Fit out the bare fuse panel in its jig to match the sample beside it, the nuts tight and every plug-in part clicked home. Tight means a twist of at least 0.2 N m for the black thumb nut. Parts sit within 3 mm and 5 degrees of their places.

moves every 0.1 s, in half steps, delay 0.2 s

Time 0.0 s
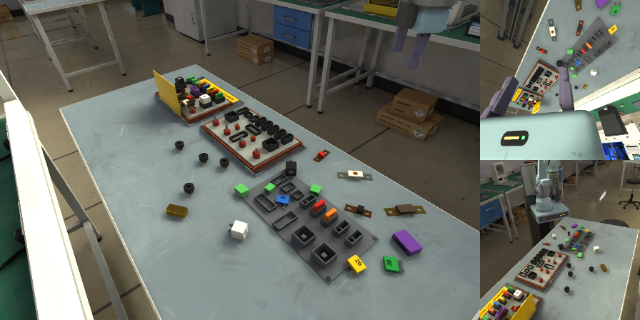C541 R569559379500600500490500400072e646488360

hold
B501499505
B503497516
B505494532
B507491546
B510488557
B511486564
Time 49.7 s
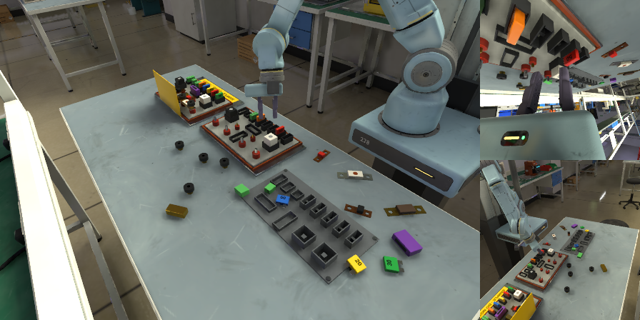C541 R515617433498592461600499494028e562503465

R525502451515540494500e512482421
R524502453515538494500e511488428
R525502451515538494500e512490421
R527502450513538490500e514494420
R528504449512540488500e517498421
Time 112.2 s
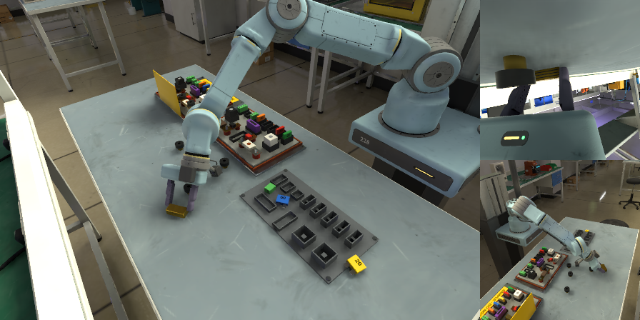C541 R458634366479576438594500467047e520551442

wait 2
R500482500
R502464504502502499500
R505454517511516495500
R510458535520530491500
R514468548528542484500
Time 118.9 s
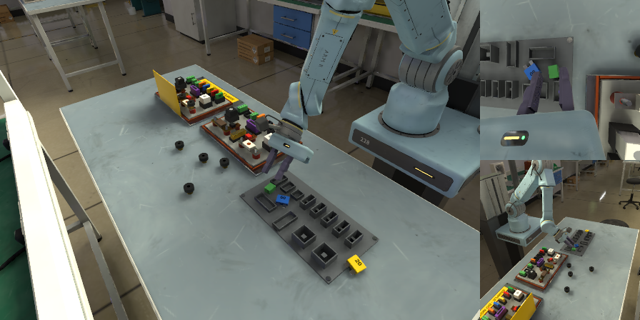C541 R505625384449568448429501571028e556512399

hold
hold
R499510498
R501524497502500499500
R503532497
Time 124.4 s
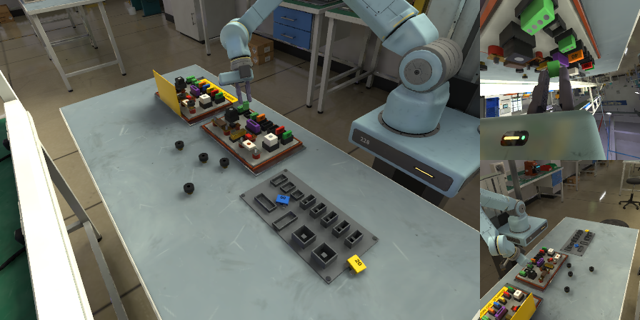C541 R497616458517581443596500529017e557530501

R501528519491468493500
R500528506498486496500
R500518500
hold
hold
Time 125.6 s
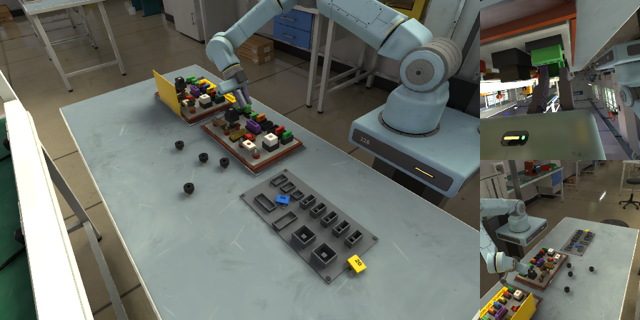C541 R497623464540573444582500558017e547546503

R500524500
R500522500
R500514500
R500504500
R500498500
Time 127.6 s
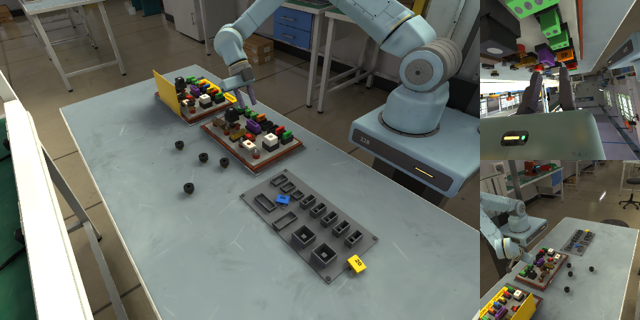C541 R501616450529580447588500547029e553534499

R519500401521528509500
R520500403520530507500
R519500401521530504500
R519500401521528504500
R519498401521528504500e498458382
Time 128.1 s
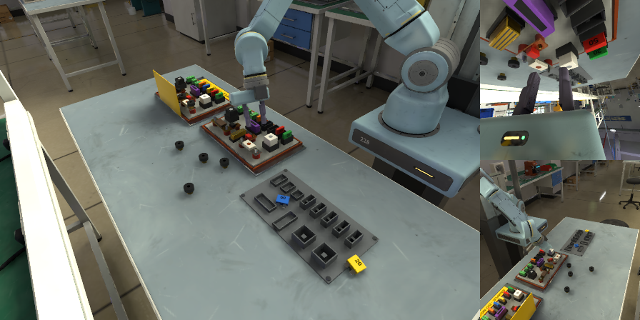C541 R506616423509590458598500521033e552516479

R520498403522528501500e498472392
R522498404522528500500e497482395
R522500402522530500500e496490398
R522500402523530499500e495500400
R522502404523528497500e495508400
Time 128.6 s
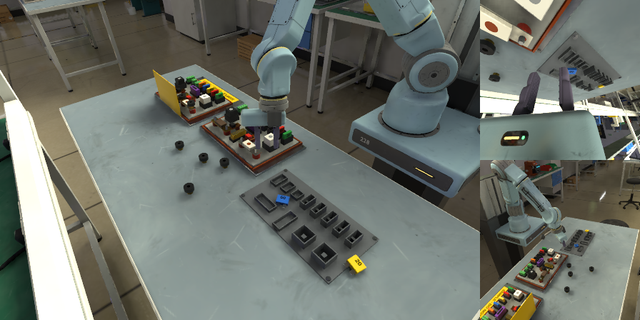C541 R512616396499597477600499494033e551507448

R522508408520528496500e498514397
R517532432516520496500e492522408
R510554457509512496500
R504554479504506498500
R501540493
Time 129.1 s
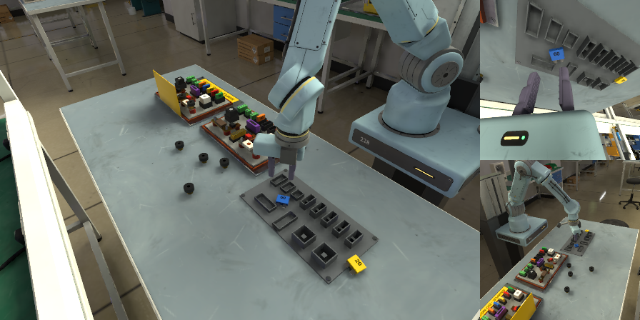C541 R518619371499600497595500470033e550509420

R500520500
R500508500500500500500
hold
hold
R499514503502500499500
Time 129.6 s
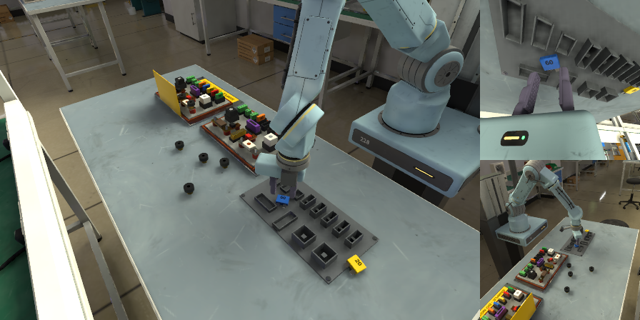C541 R518628369500600499594500467033e546515414

R499528503504500498500
R500530500
R500524500500500500467
R500514500
R498506501
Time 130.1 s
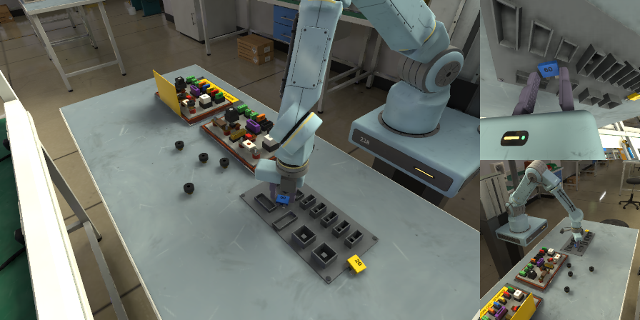C541 R518633369501600500594500467033e544517412

hold
hold
hold
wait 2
R500484500
R495466498502496499500
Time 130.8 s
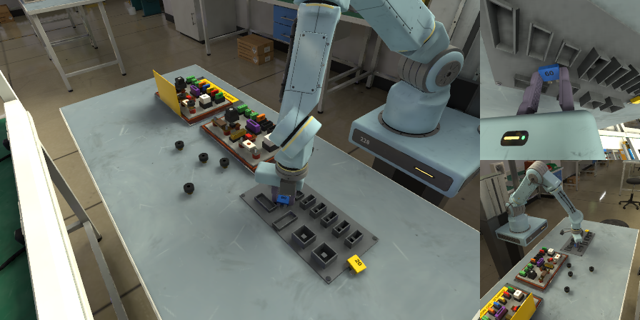C541 R518634369500600500594500467028e544518411

R477460486502482499500
R455464469499468498500
R433478454499452498500
R421490446500442500500
R415498442500438500500
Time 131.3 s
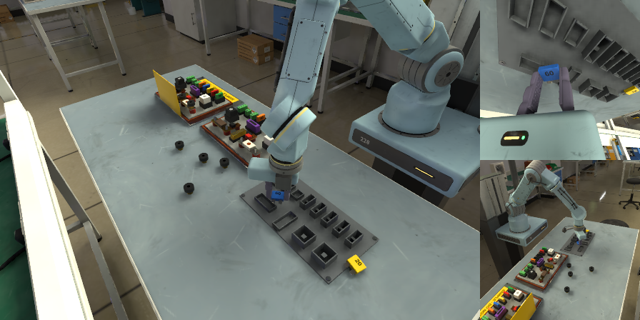C541 R513627365501600501598499480028e543518414

R418502445500440500500
R428512452500446500500
R442522461500458500500
R467526479500476500500
R490526491
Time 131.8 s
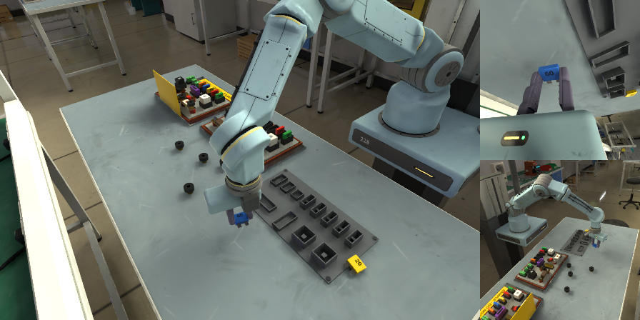C541 R491626351502600501594498534028e533535407

R499516498
hold
R501502502
hold
R500502500498500501500
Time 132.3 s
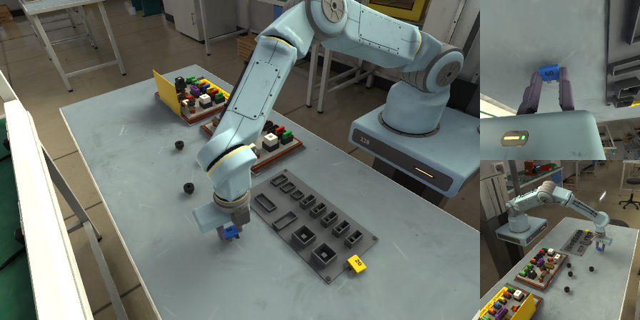C541 R487631348502600502590498544028e530542404

R500508500488500498500
R498514501482500493500
R499518503486500493500
R500516500
R502510499
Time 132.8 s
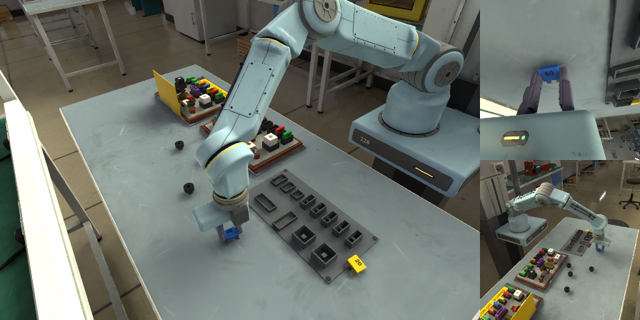C541 R487634349505600493590499544028e528543408

R500504500
hold
hold
R500502500500500500512
hold
hold
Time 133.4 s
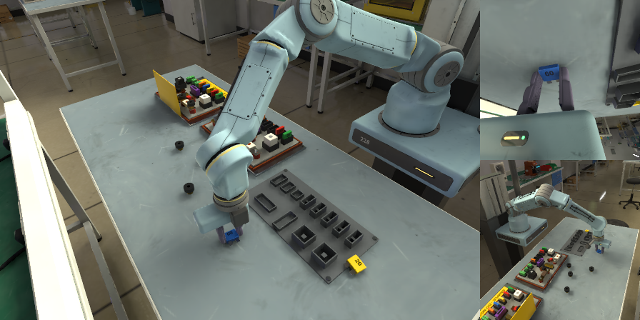C541 R487635348505600492590499544028e527544409

hold
R503500501
R505500502
R506490504
R503474503500502500500
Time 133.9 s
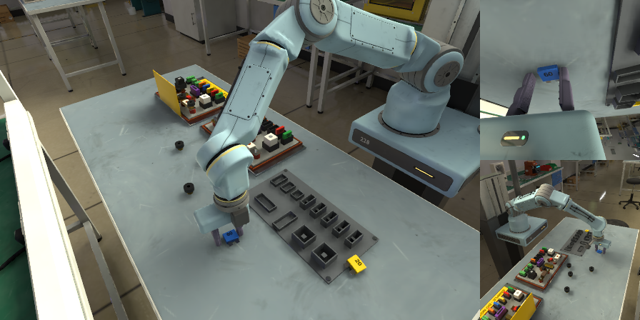C541 R487635349505600492590499544040e527544409

R498464501505518502500e511480495
R492466501515542505500
R491474504522562506500
R492480506526572504500
R492486506528574499496
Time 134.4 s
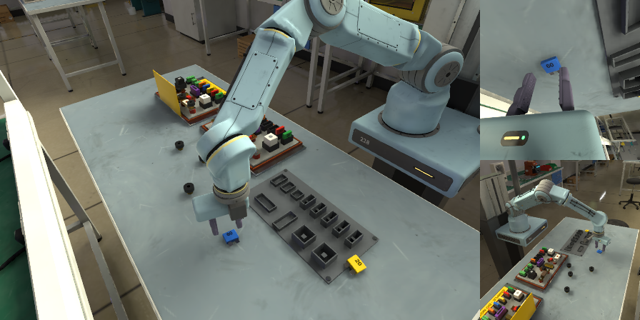C541 R487628349502600499597499523040e530539408

R493490503528576495500
R498492505527576493500
R504494509526576489500
R515494515523576484500
R529496523520574481500e487524501
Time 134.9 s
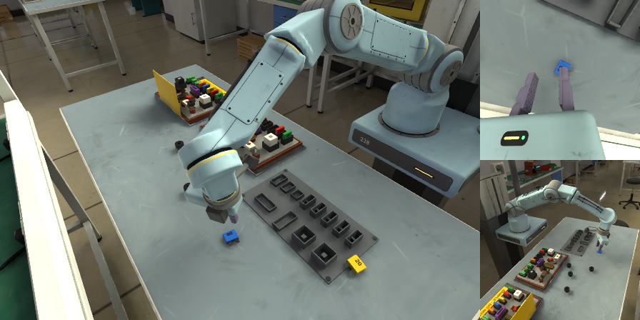C541 R485625351512597520588499453036e535543393

R536496524517574480500
R535496520514576477500
R529498512511576474500
R521496504507574471500
R511496495503576471500
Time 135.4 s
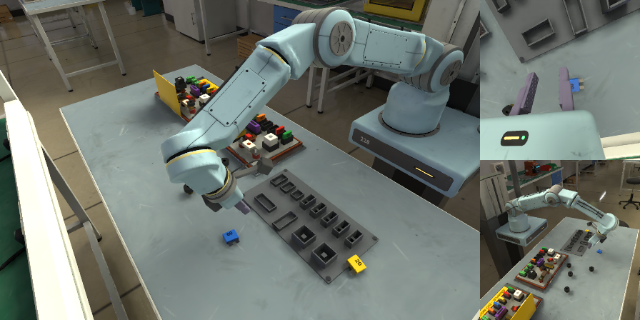C541 R493623356545588515534499406036e532549393

R499498487497576473500
R484498483493576473500
R470498476490576472500
R455500469487576475500
R440500466482576477500
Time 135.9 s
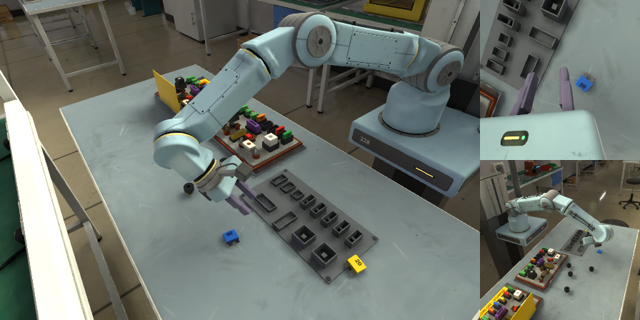C541 R493622353564572474463500407036e526553403

R440504471479574481500
R453510481479568485500
R474516489485550491500e493488544
R488526497492528497500e493502529
R496524500e496508510
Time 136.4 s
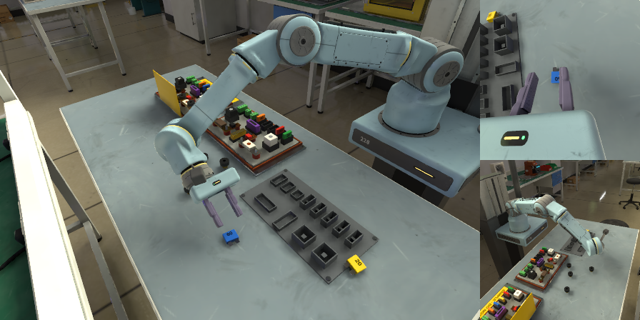C541 R480623346543553427414500450036e521556413

R498512501498502501500
hold
hold
hold
R503514501
R503530501
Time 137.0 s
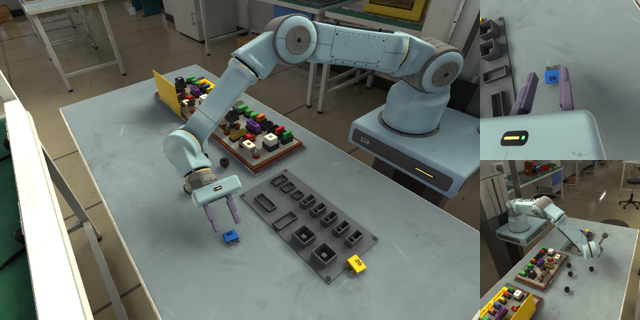C541 R479627345537551423410500456036e520557417

R501532502
R501526502500500500464
R501514502
R503506501
hold
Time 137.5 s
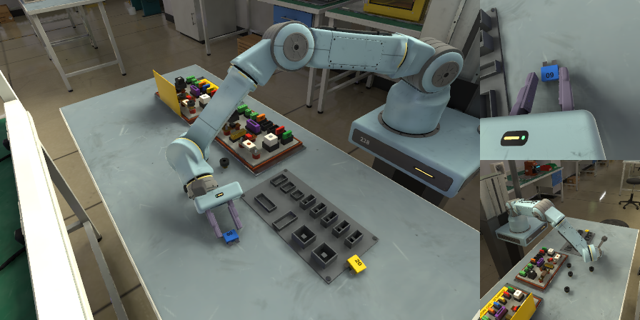C541 R479633346537551423410500456035e519561417

hold
hold
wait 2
R500482500
R500464500
R500446500
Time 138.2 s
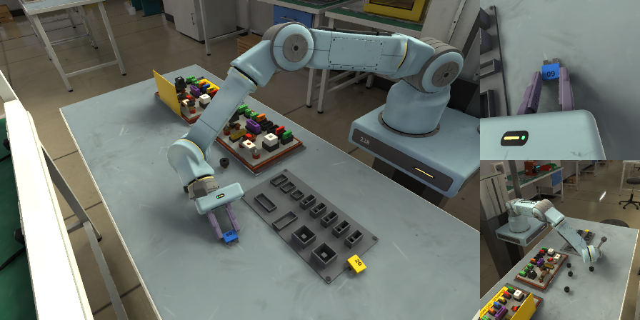C541 R479634346537551423410500456028e519561417

R501442502
R507442517508498503500
R514448538516498508500
R522466567530496515500
R531484593541494520500
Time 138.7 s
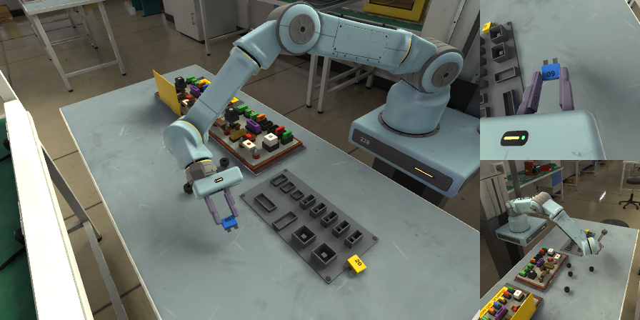C541 R480620348537553424410500456028e523549418

R533490605547494524500
R534494607547494524500
R532494608548494526500
R533492610548494526500
R533490610548496526500
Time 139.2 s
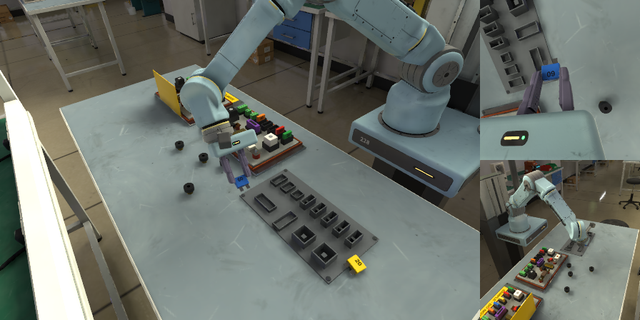C541 R488615372527583450412499452028e536524420

R532490608546496526500
R532490608547494528500
R531488609547494528500
R531486609547494528500
R531486611547494528500
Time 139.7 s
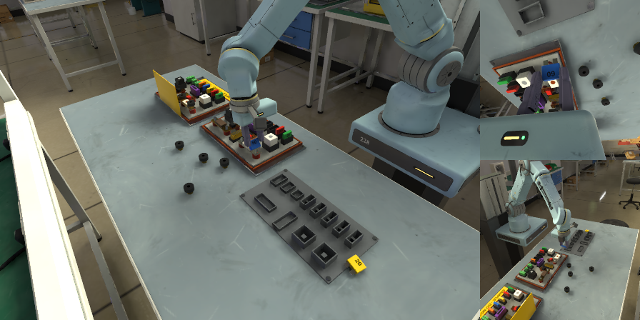C541 R497613402504600491415499448028e555507416

R531488609545496529500
R530492602543496530500e542494450
R525512581536496524500e517514437
R516534554524498516500e491538421
R507542527514498507500e479544435
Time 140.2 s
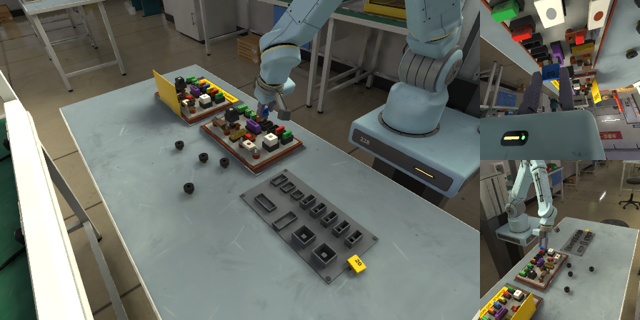C541 R506609432477592531418499443028e570500407

R502534510e480532463
R499518503501500502500e487516486
hold
hold
hold
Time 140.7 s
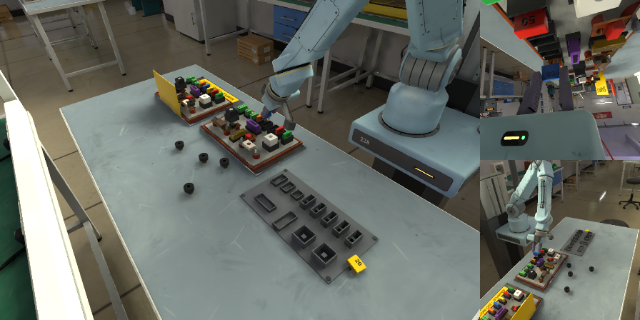C541 R508617439470586541419500442028e566508394

R501506497502500499500
R501512497
R501516497
R500520500
R500522500
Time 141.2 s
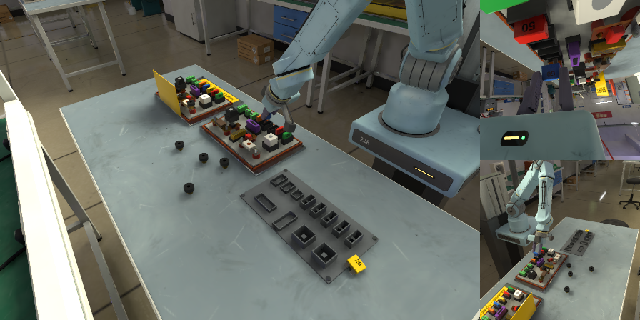C541 R508619439470586542419500442028e566509393

R500524500
R500522500
R500522500
R500520500
R500512500
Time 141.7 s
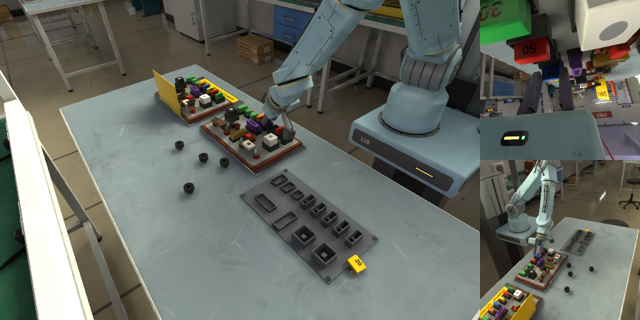C541 R508624439470585542419500442028e562513390

R500504500
R500498500
hold
hold
hold
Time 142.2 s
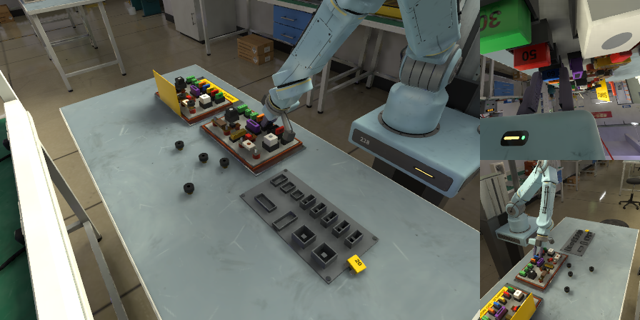C541 R508625439470586542419500442028e562514389

R502498499
R500498500500500500512
R499500498
R498500496
R496500495
R495492498
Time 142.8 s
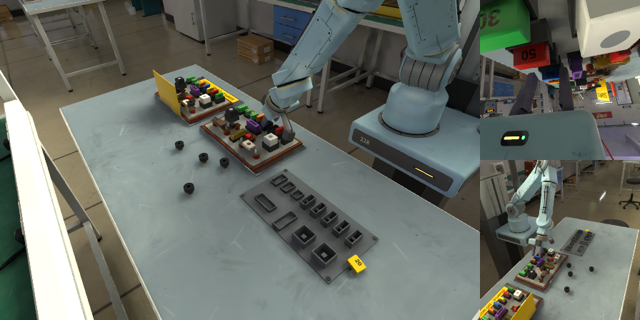C541 R508625439470586542419500442040e562514390

R497476499
R502462490
R509454475499500498500
R514462451497502497500
R520482429494504496500
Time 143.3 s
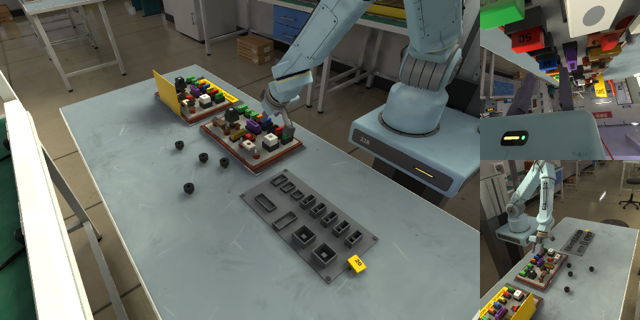C541 R508619437470586542419500442040e565510392

R524500412495504493500
R525508405493504494500e525498481
R526512402493504494504e520500481
R526514402493502494500
R526514402493502494500
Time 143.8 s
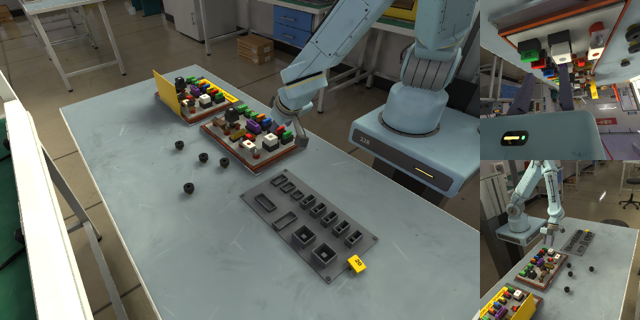C541 R514616415476589538417501445040e575505390

R526512402491504495500
R528514401491504495500
R528514401493504494500
R525512400493504494500
R524512403491502495500
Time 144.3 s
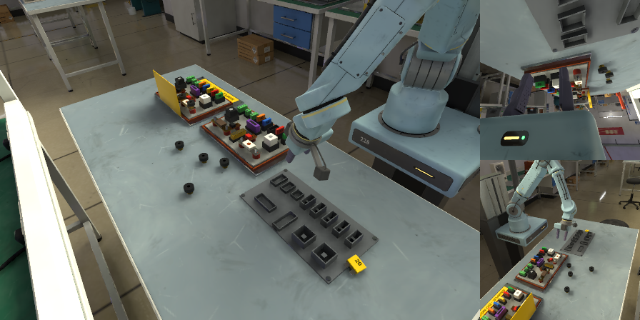C541 R521619387481593533415501448044e581507382

R527514404491502495500
R527514404491504495500
R526512402491504495500
R525512400491502495500
R527512400493502494500e501528471
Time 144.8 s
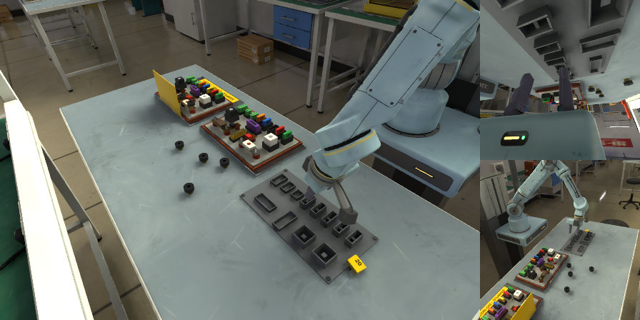C541 R529623360487596526413502450044e584513374

R526512402493504494500
R525512409492504497500
R524512418492502497500
R518508434494502496500
R510506452495502498500
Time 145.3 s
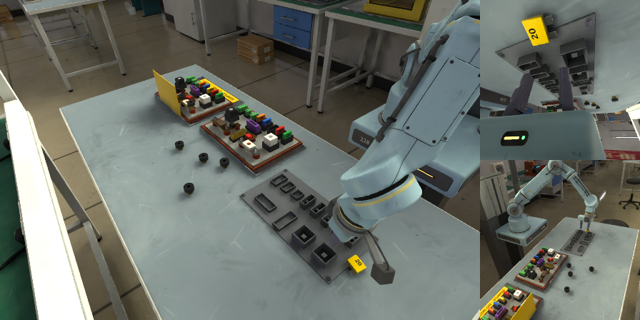C541 R536626333492598520412503453044e586521365

R508504473
R504500490
R499500498
hold
hold
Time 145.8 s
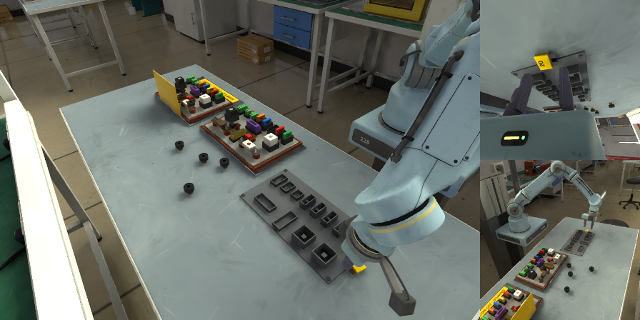C541 R538627324494598518411503454044e586525361

R501514502496498506500
R503528503492496512500
R503530503493498509500
R502526504496500506460
R503516503499500503460
R508504503500500500460
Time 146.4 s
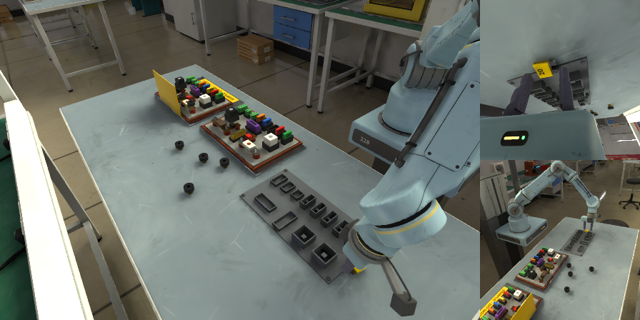C541 R539632325488598514412496452044e588526360

R503500503500500500466
hold
hold
hold
hold
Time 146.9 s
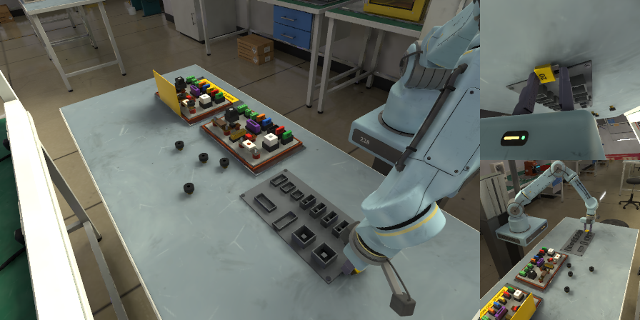C541 R540634325486598513412494452033e589526359

R500482500
R497466499500498500500
R489454500499488498500
R473452503498474496500
R448468506498452494500
R430490508495430493500
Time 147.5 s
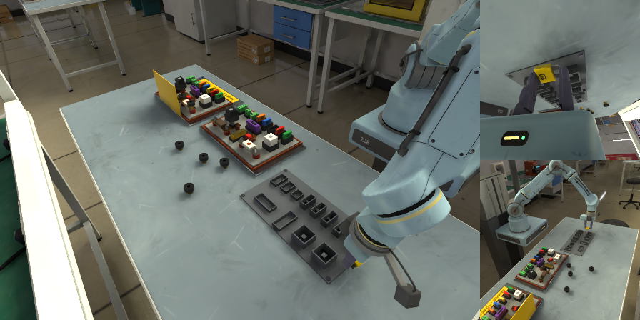C541 R538626325486598512416495446033e589523362

R421502507496422491500
R419502508498418490500
R420504510500418489500
R419504513500418489500
R420504512502420490500
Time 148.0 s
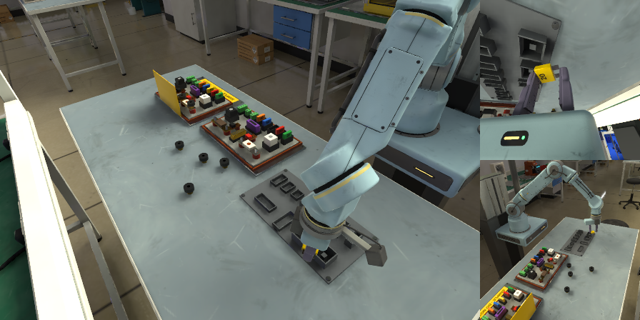C541 R518624328491600501468498405033e570522373

R422508511503422492500
R430516510503430492500
R446524510504444494500
R469530504504468498500
R490528502
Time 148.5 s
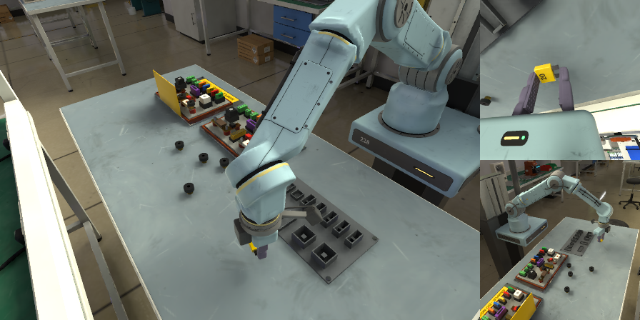C541 R497627331500600500538500407033e548534382

R502516499500498500500
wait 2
R500500500
R500502500
R501506502498500501500
R503512501496500502500
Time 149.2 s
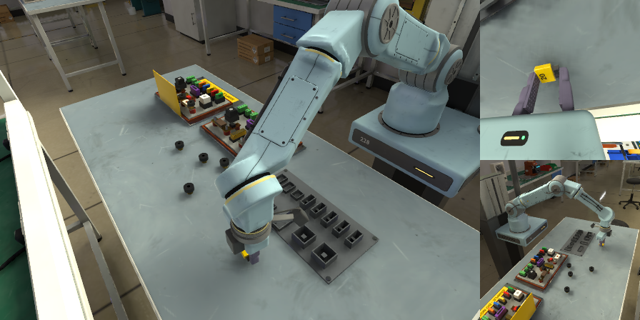C541 R495631331501600501546500411033e544540382

R502516499
R500516500
R500510500
hold
R500500500
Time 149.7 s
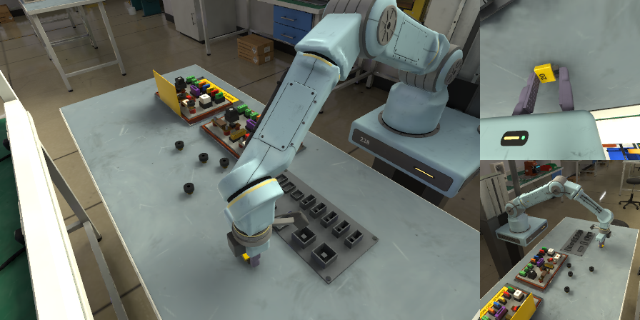C541 R495635331500600499546499411033e544541382

hold
R500500500500500500512
hold
hold
hold
hold
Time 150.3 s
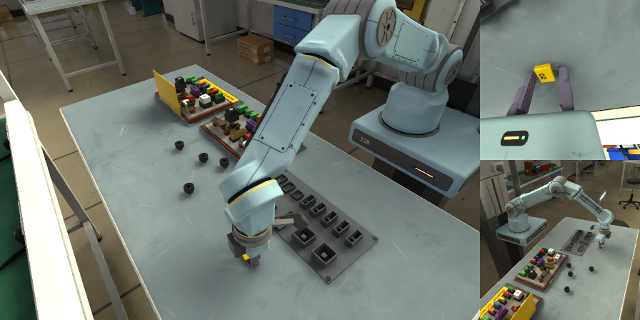C541 R495635331500600499546499411044e544541382

R502500495
R503498492
R502484495
R500468500501504497500
R498462505505522485500
R496468510511542474500
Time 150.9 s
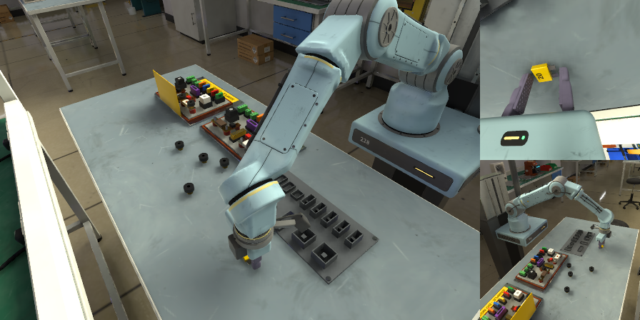C541 R496634330500600499546499411045e544540381

R495478515509554466500
R500486515508558462491
R505494517503558460500
R511496517498558460500e464524537
R508496514494560459500
